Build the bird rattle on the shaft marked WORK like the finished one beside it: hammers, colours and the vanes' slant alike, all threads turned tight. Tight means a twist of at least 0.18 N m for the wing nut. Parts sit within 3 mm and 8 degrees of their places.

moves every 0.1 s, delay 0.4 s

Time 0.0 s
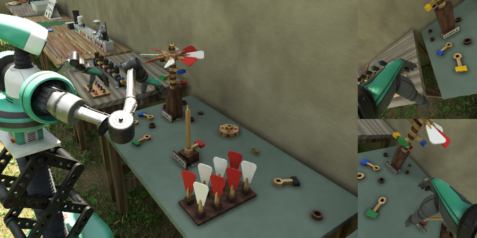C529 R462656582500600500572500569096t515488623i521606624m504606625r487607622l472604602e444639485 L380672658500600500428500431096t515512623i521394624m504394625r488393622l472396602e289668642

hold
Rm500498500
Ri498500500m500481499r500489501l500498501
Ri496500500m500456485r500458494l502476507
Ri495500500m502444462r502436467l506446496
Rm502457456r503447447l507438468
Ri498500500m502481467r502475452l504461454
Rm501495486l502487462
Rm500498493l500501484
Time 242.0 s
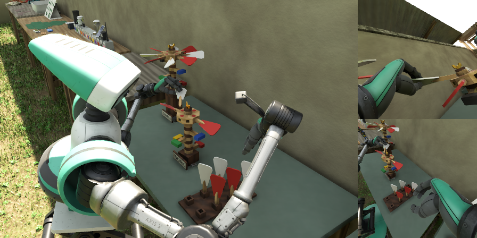C529 R544625430463591520548500588024t515527624i524566625m507566625r491540566l479539559e506638356 L498655593581529450466594500000t514462624i523449625m506446625r490457556l478458551e426688546

hold
hold
L500500499497498501500
L500500499494497501500
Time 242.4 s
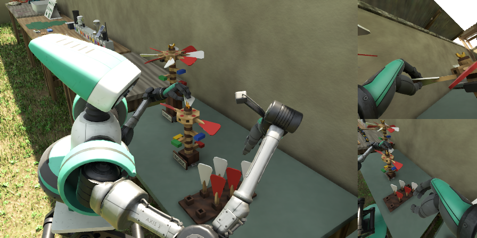C529 R544625430463591520547500588024t515527624i524566625m507566625r491540566l479539559e506638356 L505662595577534446458591497000t514462624i523449625m506446625r490457556l478458551e427686549

L501500499493497501500
L501499499494497501500t503489496m500505498
hold
hold
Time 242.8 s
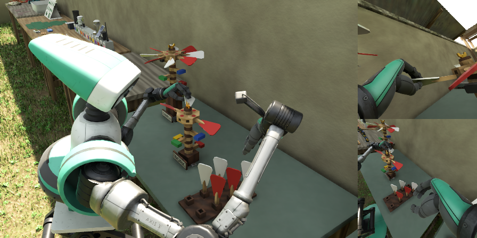C529 R544625430463591520547500588024t515527624i524566625m507566625r491540566l479539559e506638356 L505662595578533446457590492000t514462624i523449625m506446625r490457556l478458551e427687547

hold
L500499499
L499499496499500501500
L499499494
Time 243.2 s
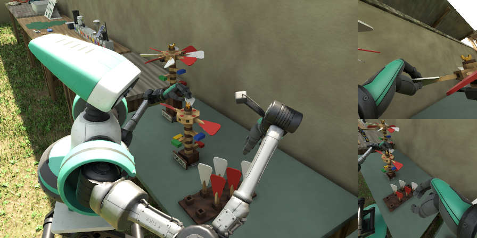C529 R544625430463591520547500588024t515527624i524566625m507566625r491540566l479539559e506638356 L505662594579531447456589487000t515462624i523449625m507446625r490457556l478458551e426688545

L499499494
L500499494
L500500494
L500500494
L499500494
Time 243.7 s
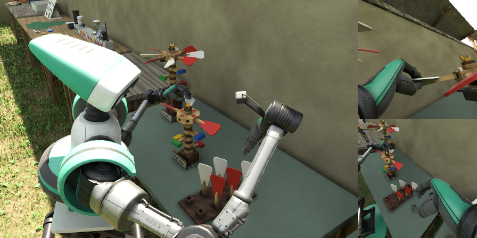C529 R544625430463591520547500588024t515527624i524566625m507566625r491540566l479539559e506638356 L505661593578531446455588486000t515462624i523449625m507446625r490457556l478458551e425689544

L500499493
L500499500
hold
hold
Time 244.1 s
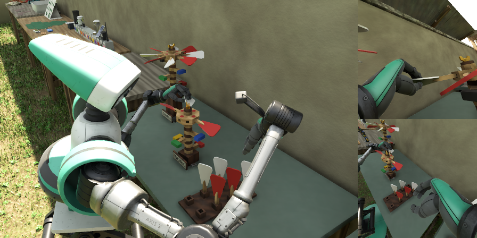C529 R544625430463591520547501588024t515527624i524566625m507566625r491540566l479539559e506638356 L505662591578531447455588486000t514462624i523449625m507446625r490457556l478458551e424690542

Lt504489496m499505498
hold
hold
hold
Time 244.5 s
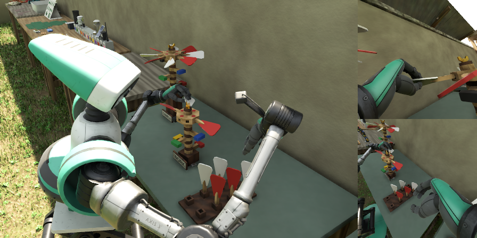C529 R544625430463591520548500588024t515527624i524566625m507566625r491540566l479539559e506638356 L505661591578531446455588486000t514462624i523449625m507446625r490457556l478458551e425690543

L500499497
L500499495
L500500494
L500500494
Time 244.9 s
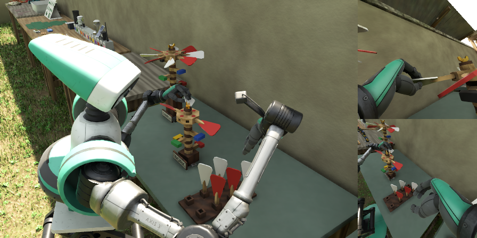C529 R544625430463591520547500588024t515527624i524566625m507566625r491540566l479539559e506638356 L505661591578531446455588486000t514462623i523449625m506446625r490457556l478458551e425690543

L500499493
L500499499t505489497
hold
hold
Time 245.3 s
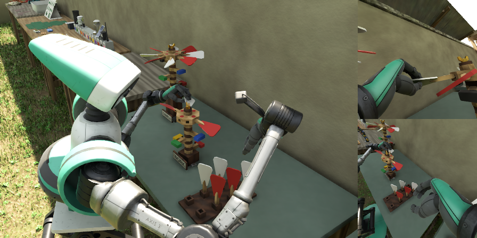C529 R544625430463591520547501588024t515527624i524566625m507566625r491540566l479539559e506638356 L505662589578531447455588486000t514462623i523449625m506447625r490457556l478458551e424691541

hold
hold
hold
L501499505
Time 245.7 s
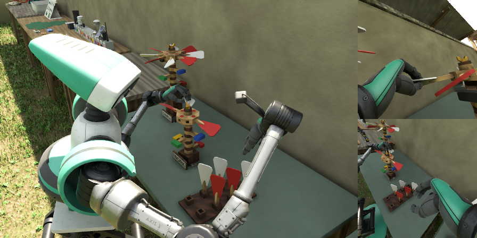C529 R544625430463591520547500588024t515527624i524566625m507566625r491540566l479539559e506638356 L505661589578531446455588486000t515462624i523449625m506447625r490457555l478458551e424691541

L501498510
L500497510503500501500
L499495507506500503500
L499496503505500502500
L499498501
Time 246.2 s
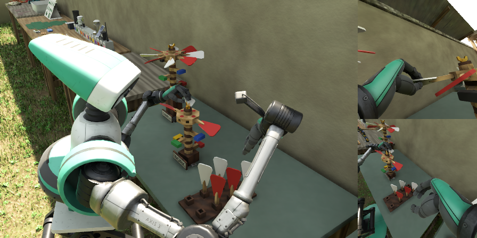C529 R544625430463591520547500588024t515527624i524566625m507566625r491540566l479539559e506638356 L505661591578531446455588486000t515462624i523449625m506447625r490457555l478458551e425690543

hold
hold
hold
hold
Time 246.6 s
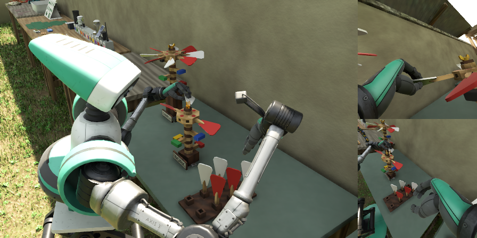C529 R544625430463591520547500588024t515527624i524566625m507566625r491540566l479539559e506638356 L505660593577536448453588491000t515462624i523449625m506447625r490457555l478458551e425688546

L500501498
L500503496
L500502495
L499501495
L499500495
L500500494
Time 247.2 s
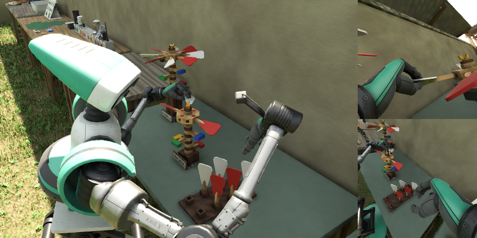C529 R544625430463591520547500588024t515527624i524566625m507566625r491540566l479539559e506638356 L505661593577536448453588491000t515462624i523449625m506447625r490457555l478458551e425688545

L500499494
L500499494
L499499494
L499500494
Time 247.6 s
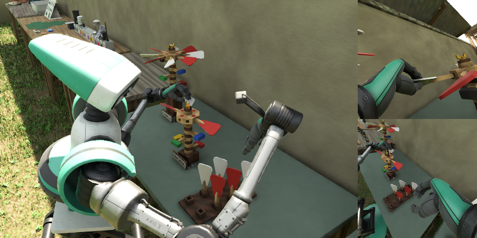C529 R544625430463591520547500588024t515527624i524566625m507566625r491540566l479539559e506638356 L505661591578536448453588491000t515462624i523449625m506447625r490457555l478458551e424689544

L499500494
L500500494
L500500495
L500499495
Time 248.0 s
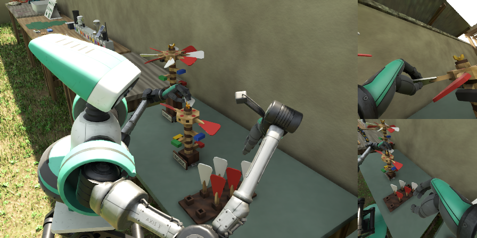C529 R544625430463591520547500588024t515527624i524566625m507566625r491540566l479539559e506638356 L505661588578536448453588491000t515462624i523449625m506447625r490457555l478458551e424690542

L499499494
L499500494
L500500494
L500499494
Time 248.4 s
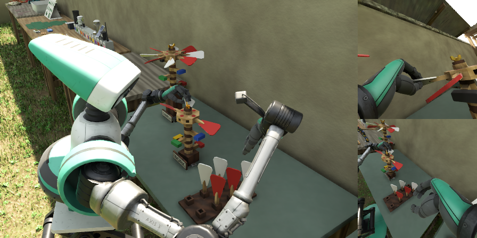C529 R544625430463591520547500588024t515527624i524566625m507566625r491540566l479539559e506638356 L504661586577536448453588491000t515462624i523449625m506447625r490457555l478458551e423691540

L500500494
L499500494
L499500494
L500500494
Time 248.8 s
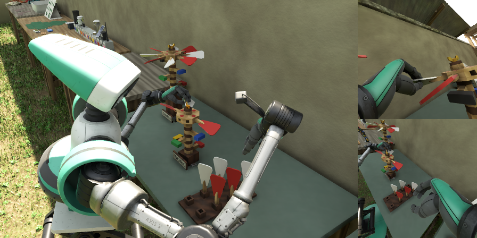C529 R544625430463591520547500588024t515527624i524566625m507566625r491540566l479539559e506638356 L504661583578536448453588491000t515462624i523449625m506447625r490457555l478458551e422692538

L500499500
hold
hold
hold
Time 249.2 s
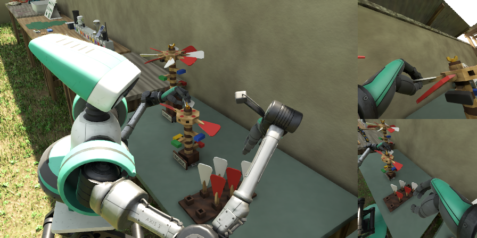C529 R544625430463591520547500588024t515527624i524566625m507566625r491540566l479539559e506638356 L504661581578536448453588491000t515462624i523449625m506447625r490457555l478458551e421693537

L500500500
hold
hold
R493505509500501500500t500499500i500501500m500501500 L500500501
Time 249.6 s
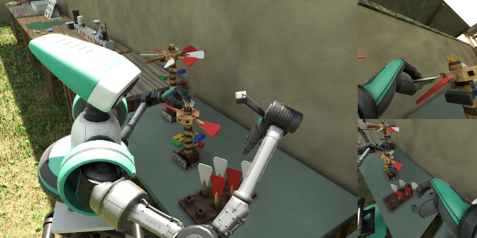C529 R544625430463591520547500588024t515527624i524566625m507566625r491540566l479539559e506638356 L504661582577536448453588491000t516463624i523449625m506447625r490457555l478458551e422693537

R486511520500502500500 L500501503
R480519530500503500500
R478525537500503499500m500501500 Lt502491497i499504498m500504498
R477529539499503497500 Lt501497499i500502499m500501499
R477530539498503495500 L499499500t500501500i500499500m500499500
R477532539497502492500 L490495503t500501500i500499500m500498500
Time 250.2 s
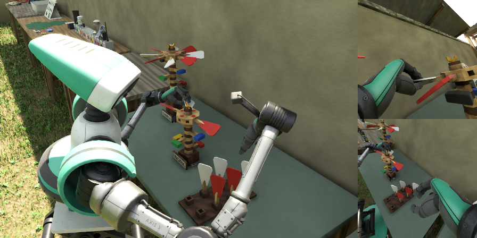C529 R540628435463591520549500587026t515526624i524567625m507567625r491540566l479539559e505641356 L504661582577536448453588491000t516462624i523449625m506447625r490457555l478458551e422693537

R477533539496501489500 L481490506t500502500i500498500m500498500
R478534539494501487500 L475487509t500502500i500498500m500497500
R478534539493501484500 L475484509499499501500t500506500i500493500m500494500r500501501l500501501
R479535538492499481500 L483478507495494508500t500509500i500488500m500490500r500501502
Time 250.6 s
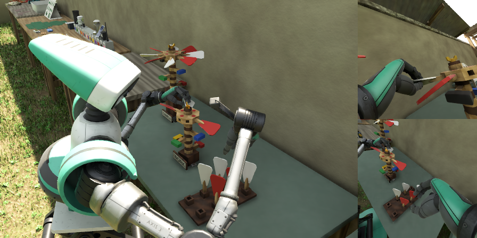C529 R532639450467592520553500585026t515526624i524567625m507567625r491540566l479539559e506645358 L504661582577536448453588491001t515463624i524448625m506446625r490457555l478458551e422693537

R479537537491498479500 L494472504492490515500t500506500i500489500r500502506l500502505
R480537535491498479500 L505472498490489521500r500501504
R481536533492498479500 L514477492490490525500r500503505l501502504
R486529526494498483500 L520481487492492527500r500501505l501500504
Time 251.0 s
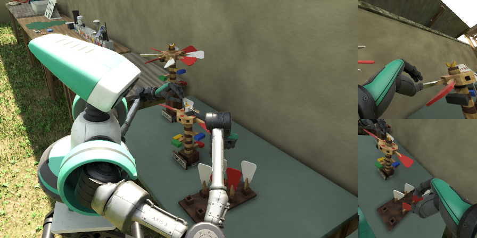C529 R524655467486598511554498584026t515526624i524567625m507567625r491540566l479539559e509648366 L495656586578536449453588490008t515466624i524445625m506443625r490457556l478459551e418692540

R490521518495499488500 L523484485493495528500l501500504
R496511508 L525487484496499529500r500499503
R499504502 L527489484499502529500
L528490483502505529500e508433545
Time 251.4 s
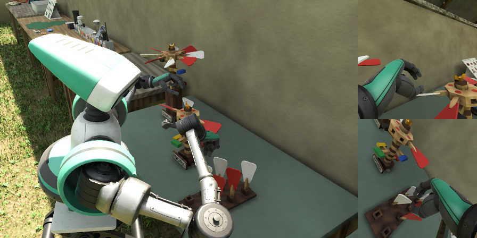C529 R516672484519598496549494587026t515526624i524567625m507567625r491540566l479539559e514651385 L497645585569556454429564471023t515472624i524434625m506434625r490460562l478461556e406683549

L527490483505506527500e512425539
L523492486507506522500
L517494490506505517500
L509497495503503509500
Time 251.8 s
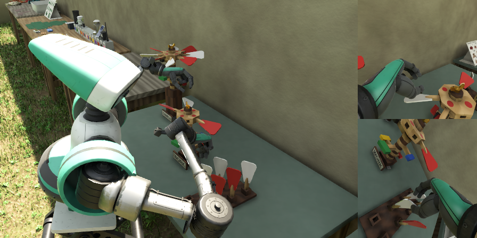C529 R515676487526596493549493587026t515526624i524567625m507567625r491540566l479539559e514651388 L507641577539579452409527470023t515473624i524434625m506434625r490460566l479461560e407659568

L503498498
hold
hold
hold
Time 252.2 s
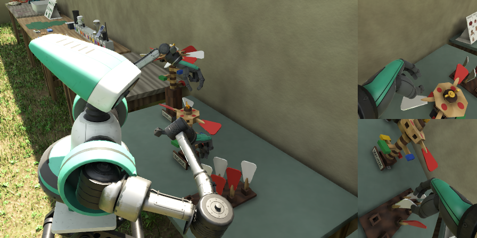C529 R515676487526596493549493587026t515526624i524567625m507567625r491540566l479539559e514651388 L514639572511590458402502478023t515473624i524434625m506434625r490460566l479461560e412637576

hold
R503510498
R505521496
R505525496499501500500
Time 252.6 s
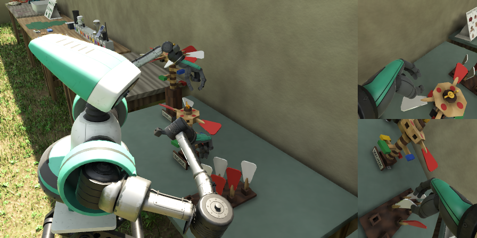C529 R515676487526596493549493587026t515526624i524567625m507567625r491540566l479539559e514651388 L515638572509590458402500479023t515473624i524434625m506434625r490460566l479461560e412634576

R505522497e495511494
R503513499
hold
R500500500
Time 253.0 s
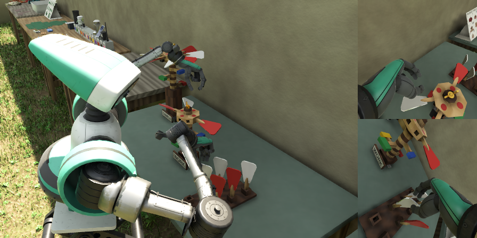C529 R517682486525596493549494587026t515526624i524567625m507567625r491540566l479539559e513653386 L515638572509590458402500479023t515473624i524434625m506434625r490460566l479461560e412634576

Rt500502500i500497500m500497500
Rt500504500i500495500m500495500
Ri500495500
Rt500504500i500495500m500495500
Rt500503500i500495500m500495500
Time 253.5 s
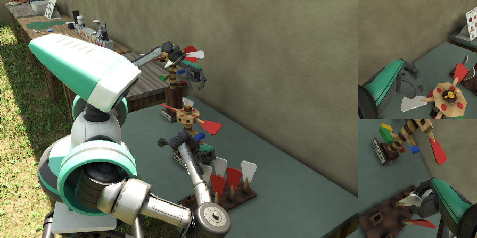C529 R518687485525596492549494587026t515526624i524567625m507567625r491540566l479539559e512656385 L515638572509590458402501479023t515473624i524434625m506434625r490460566l479461560e412634576

Rt500503500i500495500m500495500
Rt500503500i500494500m500495500
Rt500504500i500494500m500495500
Rt500504500i500494500m500495500
